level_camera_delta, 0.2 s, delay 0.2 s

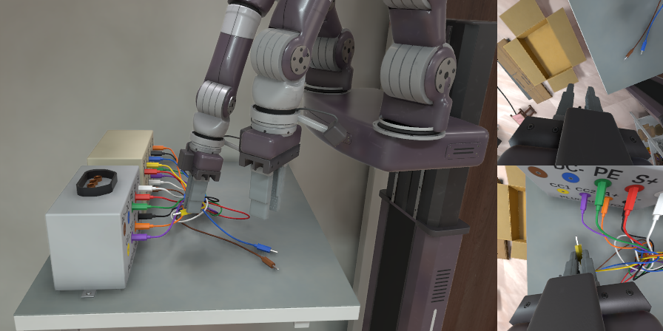R -101 400 842, -20 98 -8, -41 -1 91, 10. L 36 289 615, -4 100 3, 52 0 85, 25. Base. Camera 524, 1 34 94, 100 -4 0

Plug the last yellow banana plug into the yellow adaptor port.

R456525446495537517490 L500500500 B500500500
